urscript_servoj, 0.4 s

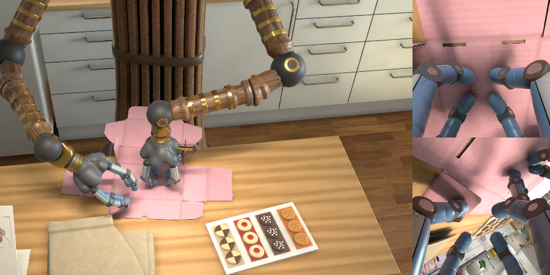R joints 47 44 -85 83 88 -65 -68, 674 -17 921, -2 76 -65, -1 65 76, 53, tips 0 -39 181, 34 0 179, 0 33 179, -34 0 179. L joints 40 60 -108 105 54 -83 -63, 561 83 868, 2 2 -100, 71 71 2, 38, tips 0 30 177, 27 0 176, 0 -28 176, -29 1 176. Torso joints 489. Base. Camera 1837 225 2365, -70 0 -71, -5 100 5
servoj([0.8259, 0.7619, -1.4831, 1.4566, 1.5428, -1.1276, -1.1863]) # right
rq_move(186) # right
set_thumb([0.000, -0.039, 0.181]) # right
set_index([0.034, 0.000, 0.179]) # right
set_middle([0.000, 0.033, 0.179]) # right
set_ring([-0.034, 0.000, 0.179]) # right
servoj([0.6987, 1.0396, -1.8880, 1.8302, 0.9500, -1.4492, -1.0970]) # left
rq_move(205) # left
set_thumb([0.000, 0.030, 0.177]) # left
set_index([0.027, 0.000, 0.176]) # left
set_middle([0.000, -0.028, 0.176]) # left
set_ring([-0.029, 0.001, 0.176]) # left
set_torso([0.489])
set_base([0.000, 0.000, 0.0000])

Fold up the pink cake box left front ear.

servoj([0.8062, 0.7238, -1.4736, 1.4109, 1.5437, -1.0988, -1.2335]) # right
set_thumb([0.000, -0.038, 0.180]) # right
set_middle([0.000, 0.034, 0.179]) # right
set_ring([-0.033, 0.000, 0.179]) # right
servoj([0.7012, 1.0275, -1.8957, 1.8119, 0.9554, -1.4307, -1.1133]) # left
rq_move(194) # left
set_thumb([0.000, 0.032, 0.179]) # left
set_index([0.032, 0.000, 0.179]) # left
set_middle([0.000, -0.032, 0.178]) # left
set_ring([-0.033, 0.000, 0.178]) # left
